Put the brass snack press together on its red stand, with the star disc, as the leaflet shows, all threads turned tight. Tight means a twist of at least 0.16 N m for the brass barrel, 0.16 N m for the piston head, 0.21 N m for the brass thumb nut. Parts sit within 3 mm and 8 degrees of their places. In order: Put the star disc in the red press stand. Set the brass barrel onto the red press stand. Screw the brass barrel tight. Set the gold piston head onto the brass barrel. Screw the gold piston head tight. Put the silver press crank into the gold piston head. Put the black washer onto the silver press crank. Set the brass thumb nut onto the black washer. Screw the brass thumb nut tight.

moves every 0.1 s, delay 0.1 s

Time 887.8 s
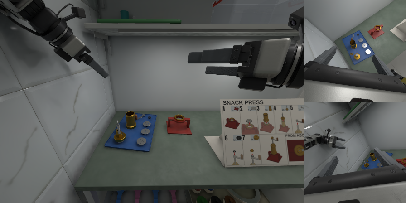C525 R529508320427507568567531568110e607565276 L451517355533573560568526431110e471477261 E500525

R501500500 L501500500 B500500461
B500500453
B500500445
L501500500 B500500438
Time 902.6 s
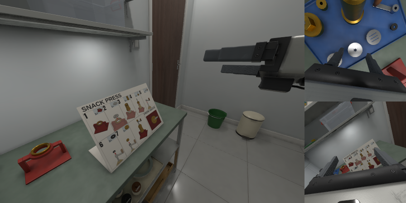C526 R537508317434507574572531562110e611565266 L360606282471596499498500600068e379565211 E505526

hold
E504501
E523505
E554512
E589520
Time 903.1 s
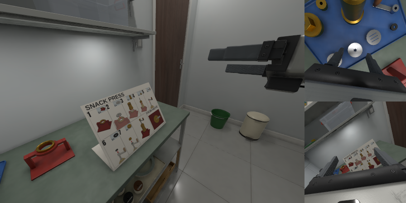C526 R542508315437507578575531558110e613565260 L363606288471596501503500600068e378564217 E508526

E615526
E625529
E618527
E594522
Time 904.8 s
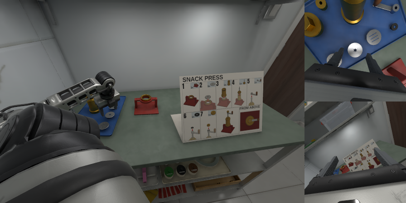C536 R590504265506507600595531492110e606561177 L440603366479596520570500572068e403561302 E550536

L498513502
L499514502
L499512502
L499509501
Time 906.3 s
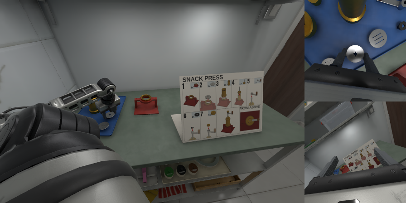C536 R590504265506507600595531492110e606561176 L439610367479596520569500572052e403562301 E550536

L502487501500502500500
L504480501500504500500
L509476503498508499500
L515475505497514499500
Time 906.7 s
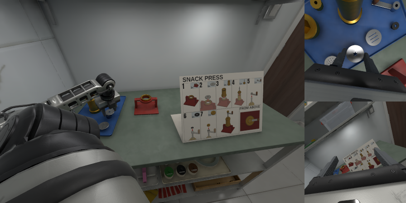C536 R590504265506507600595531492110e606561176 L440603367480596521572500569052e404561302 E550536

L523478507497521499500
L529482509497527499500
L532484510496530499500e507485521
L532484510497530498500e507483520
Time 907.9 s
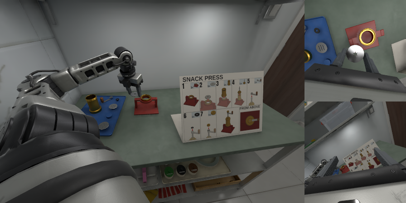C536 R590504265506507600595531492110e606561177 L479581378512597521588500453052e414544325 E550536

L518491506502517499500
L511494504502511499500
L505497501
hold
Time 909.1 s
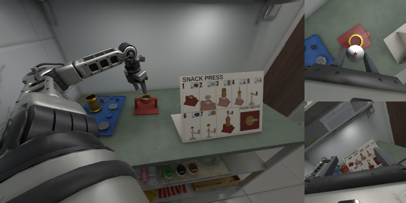C536 R590504265506507600595531493110e606561177 L486578380518596521575500434052e418539328 E550536

L509514510494499505500
L511519513492499506500
L510520513493498506500
L508518511495498505500e525478513
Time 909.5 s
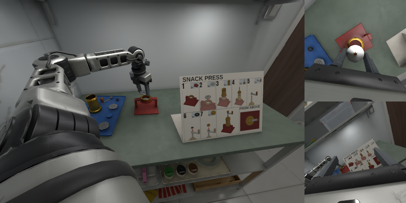C536 R590504265506507600595531492110e606561177 L489585385510599512577500436052e425532334 E550536

L504515506497499503500e515486507
L501510503
L500508500
L500505500
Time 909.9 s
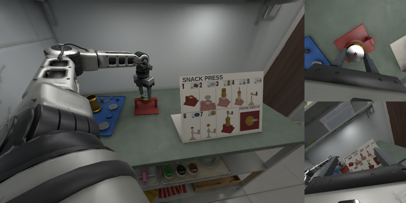C536 R590504265506507600595531492110e606561176 L491591387506599508577500437052e432526337 E550536

hold
hold
L500500500
hold
L500500500500500500511
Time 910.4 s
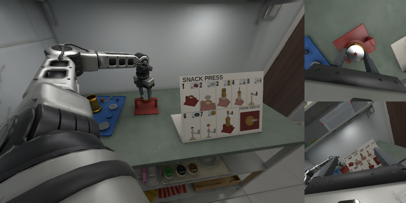C536 R590504265506507600595531492110e606561176 L491592387506599508577500437052e432526338 E550536

hold
hold
hold
L500497500
L500493500
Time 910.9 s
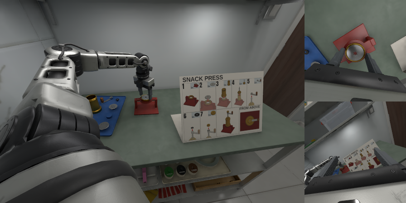C536 R590504265506507600595531492110e606561176 L491592387506599508577500437063e432526338 E550536

L496488499500498500500
L489486498501495501503
L478486498502490501500
L467487497502484501500
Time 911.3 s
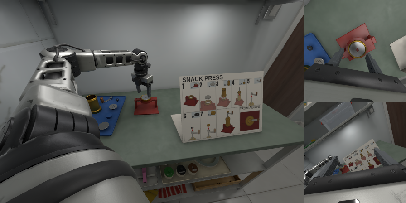C536 R590504265506507600595531493110e606561176 L488586387505599510581501441066e430527336 E550536

L457492496503479501500
L450496495504475502505
L446498494505474502500
L444498494506473501503
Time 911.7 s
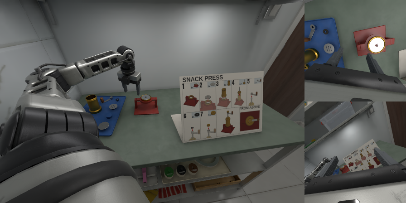C536 R590504265506507600595531493110e606561176 L469583385500599516595505470071e419540329 E550536

L444498494506473500500
L444498494506473500503e486528473
L444498494507474500500e484517472
L444498495507475500500e484511472
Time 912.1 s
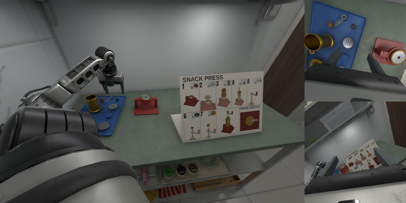C536 R590504265506507600595531493110e606561176 L445582382493597524599505509077e411557317 E550536

L446499495506478499500e488511475
L450501495506481499503
L458503495504487500500
L467504496502493500500
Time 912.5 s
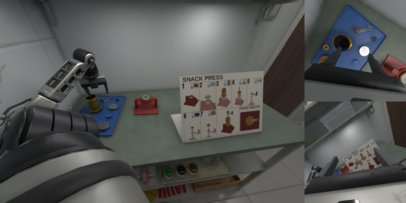C536 R590504265506507600595531493110e606561176 L423582380487595529592500539080e406562306 E550536

L478504498501497500500
L487503499
L494501499
hold
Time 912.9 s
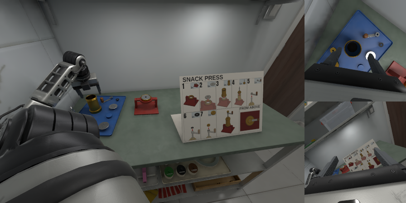C536 R590504265506507600595531493110e606561176 L415583379486594530590500543080e405564301 E550536

hold
hold
L499503501
L498506502
L496511503
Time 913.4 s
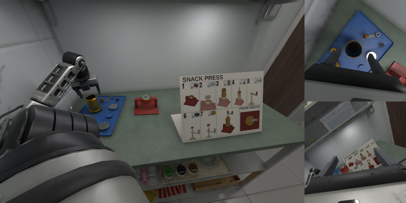C536 R590504265506507600595531493110e606561177 L414584380486594530590500543080e405565301 E550536

L495514504
L494516504
L495516504
L497515503
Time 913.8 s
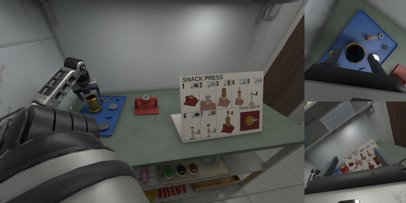C536 R590504265506507600595531492110e606561176 L412590381486594530590500543080e405566300 E550536

L498513502
L499509502
L499506501
L500502501
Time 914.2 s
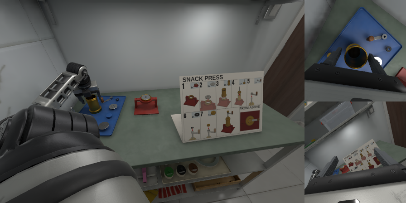C536 R590504265506507600595531492110e606561176 L411595382486594530590500543080e405567299 E550536

hold
L500500500500500501471
L500500500
hold
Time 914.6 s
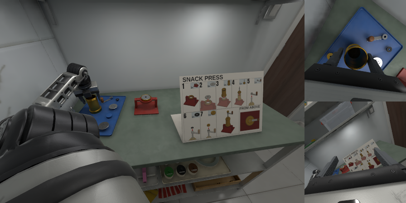C536 R590504265506507600595531492110e606561176 L411596382485594530590501543058e405567299 E550536

hold
hold
L500500500500500500492
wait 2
L500497500
L500494500
L502486501
L505478501501501500500
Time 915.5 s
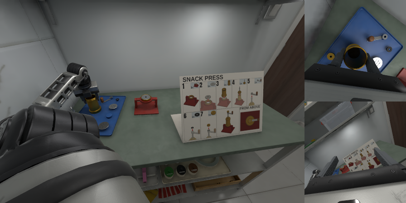C536 R590504265506507600595530492110e606561176 L411595382485594530590501543058e405567299 E550536

L514473502500504500500
L524473504500508500500
L536476506500511500500
L545480507499513499500
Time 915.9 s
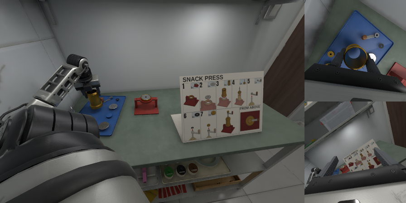C536 R590504265506507600595530492110e606561176 L417586383487594530593501537058e406564303 E550536

L550483508499515500500
L552484509500516500500
L552485509500516500500
L552484509500516499500
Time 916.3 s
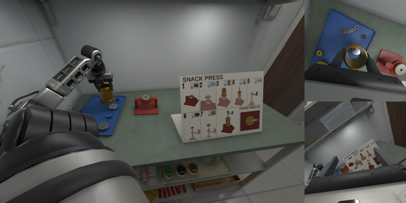C536 R590504265506507600595530492110e606561176 L437579386494595531599501517058e409558313 E550536

L552484508501516499500
L551484508501515500500
L546486508501514500500
L539487507501512499500
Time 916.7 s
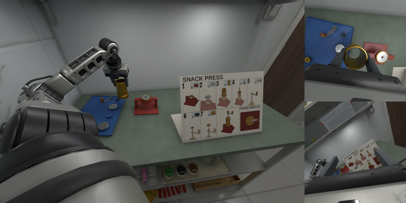C536 R590504265506507600595530492110e606561176 L460573390501595532600501493058e414548323 E550536

L527491505501509499500
L517493503501505500500
L508496501501502500500
hold
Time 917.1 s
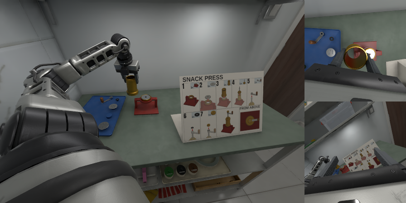C536 R590504265506507600595530492110e606561176 L472570392506594532598501480058e418540328 E550536

hold
hold
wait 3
L504498499
L509498498
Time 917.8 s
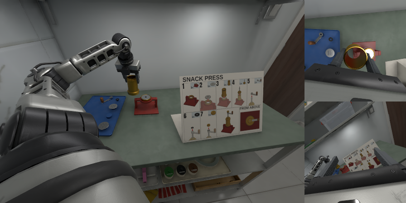C536 R590504265506507600595531492110e606561176 L473569392506594533598501479058e418540328 E550536

L516499496
L521500495
L526501494
L529501493
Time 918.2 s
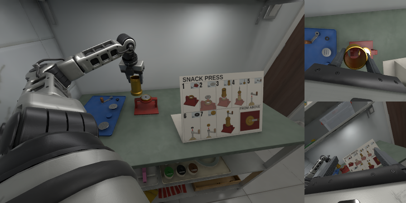C536 R590504265506507600595531492110e606561176 L479570391506594533598501480058e420536330 E550536

L525502494
L520504495
L512505497
L506504498
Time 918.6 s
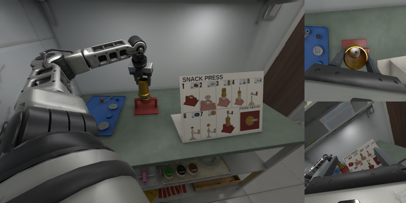C536 R590504265506507600595531492110e606561176 L490572389506594533598501480058e425530334 E550536

L502502499
L501501499
hold
hold
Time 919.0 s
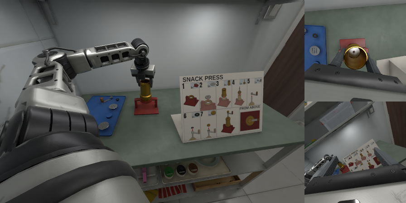C536 R590504265506507600595530492110e606561176 L491574388506594533598501480058e426529334 E550536

L500498500
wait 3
L500499499
L500501499
L500503500
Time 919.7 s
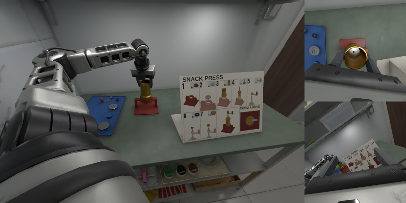C536 R590504265506507600595531492110e606561176 L491574388506594533598501479058e426529334 E550536

L500503500
L500502500
L500500499
hold
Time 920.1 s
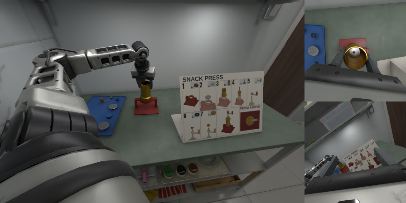C536 R590504265506507600595530492110e606561176 L491576389507594533598500480058e426529334 E550536

hold
L500500500500500500518
hold
hold
hold
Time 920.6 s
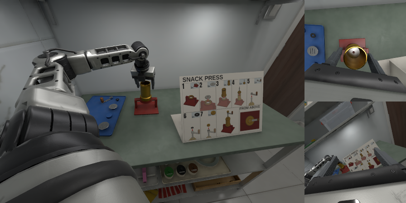C536 R590504265506507600595531493110e606561177 L491576389507594533598500480076e426530334 E550536

L499501499499499500500
L500501499497496500500
L500501499494491499500
L500502499490486498500
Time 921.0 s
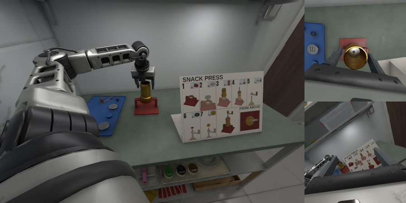C536 R590504265506507600595530492110e606561176 L491576388506595530599499484076e426529334 E550536

L499503498487481498500e513492507
L499503497485477499500
L500502497485472499500
L500501498487467499500
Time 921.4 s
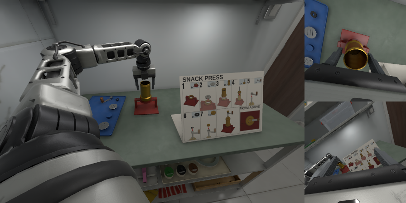C536 R590504265506507600595530492110e606561176 L491578388502599512599497515076e432525337 E550536

L500501498491462499495
L500501499495457499500
L499500500497452500500
L500499500499450500500
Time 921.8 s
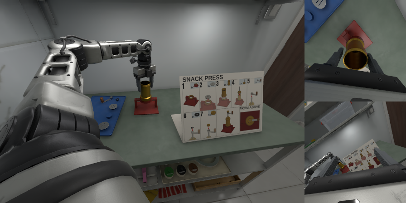C536 R590504265506507600595530492110e606561176 L491578387500600500574500568071e437522339 E550536

L500500500500453500500
L500500500500458500500
L500500500500467500500
L500500500500478500500
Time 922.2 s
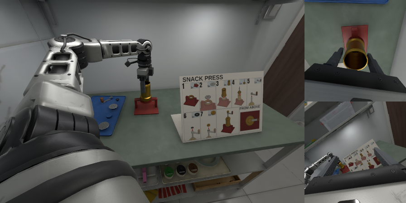C536 R590504265506507600595530492110e606561176 L491578387500600500516500599071e437520339 E550536

L500500500500488500500e499503500
hold
hold
hold
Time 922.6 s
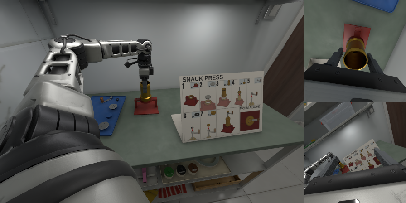C536 R590504265506507600595531492110e606561176 L491578387500600500501500600071e437521339 E550536

L500500500500500500481
hold
hold
hold
L500500500500513500500
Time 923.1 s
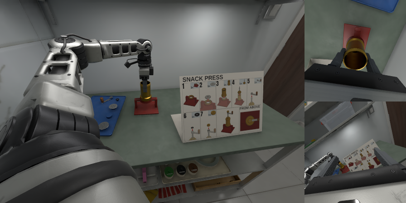C536 R590504265506507600595531492110e606561176 L491578387500600500501500600058e437521339 E550536

L500500500500535500493
L500500500500550500504
L500500500500555500500
L500500500500557500500e499503500
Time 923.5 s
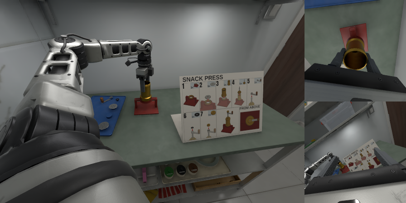C536 R590504265506507600595531493110e606561177 L491578387500600500543500590058e437520339 E550536

L500500500500557500500
L500500500500556500500
L500500500500556500500
L500500500500556500500
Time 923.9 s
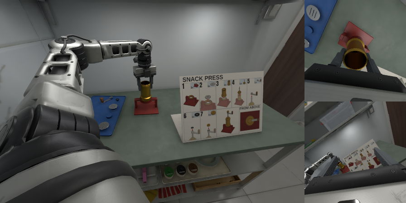C536 R590504265506507600595531493110e606561177 L491578387500600500596500529058e437521339 E550536

L500500500500557500500
L500500500500557500500
L500500500500556500500
L500500500500556500500
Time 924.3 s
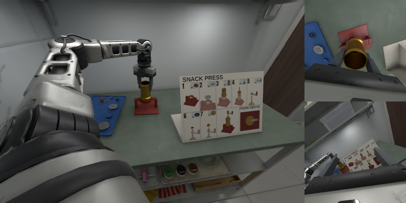C536 R590504265506507600595531492110e606561176 L491578387500600500585500448058e437521339 E550536

L500500500500557500500
L500500500500557500500e499503500
L500500500500556500500
L500500500500556500500
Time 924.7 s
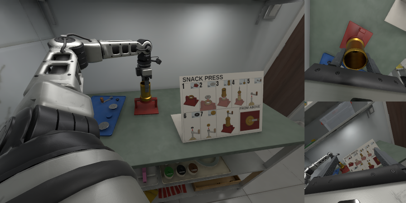C536 R590504265506507600595531492110e606561176 L491578387500600500519500402058e437521339 E550536

L500500500500556500500
L500500500500557500500
L500500500500557500500
L500500499500556500500
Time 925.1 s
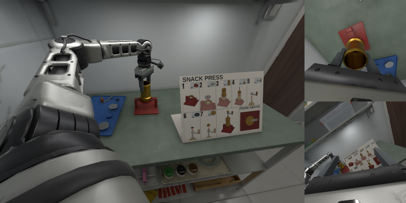C536 R590504265506507600595531492110e606561176 L491578387500600500440500420058e437521339 E550536

L500500499500556500500
L500500499500552500500
L500500499500544500500
L500500499500530500511
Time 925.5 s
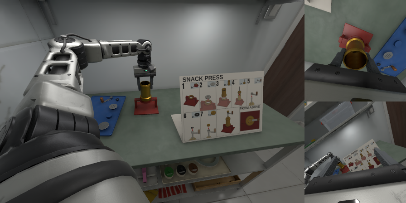C536 R590504265506507600595531492110e606561176 L491578387500600500401500489058e437520339 E550536

L500500499500514500500
hold
hold
L500500501
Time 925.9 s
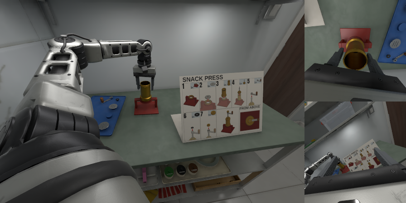C536 R590504265506507600595531492110e606561177 L491578387500600500401500516069e437520339 E550536

hold
hold
hold
L500500500500477500500
L500500500500453500500e499503500
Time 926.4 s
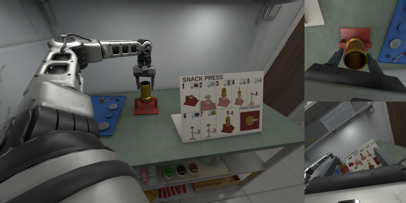C536 R590504265506507600595531492110e606561176 L491578387500600500401500516069e437520339 E550536

L500500500500444500500
L500500500500444500500
L501499500500444500500
L500500500500443500500
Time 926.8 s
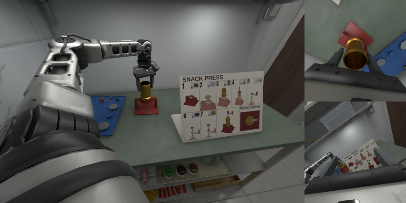C536 R590504265506507600595531492110e606561176 L491578387500600500417500444069e437520339 E550536

L500500500500443500500
L500500500500444500500e500500500
L500500500500444500500
L499501500500443500500
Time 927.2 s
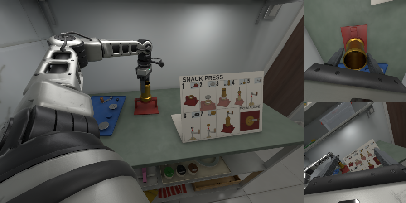C536 R590504265506507600595531492110e606561177 L491578387500600500485500401069e438519339 E550536

L500500499500443500500
L500500499500444500500e499501500
L500500500500444500500
L500500501500443500500
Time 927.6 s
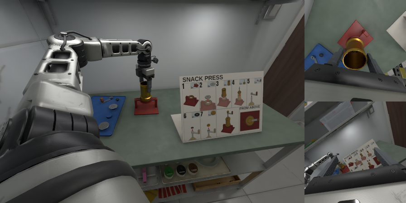C536 R590504265506507600595531492110e606561176 L491578387500600500564500423069e437519339 E550536

L501499501501443500500
L500500500500444500500e500500500
L500500499500444500500
L499500500500443500500
